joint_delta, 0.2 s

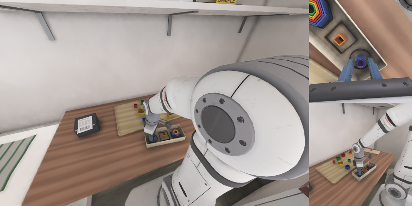R joints -2 -7 141 0 47 -46, 341 11 38, 0 0 -100, -74 67 0, 35. Torso joints 396. Base. Camera 5 121 560, 74 -27 -62, -34 -94 0

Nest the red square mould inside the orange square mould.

R500489468500544500500
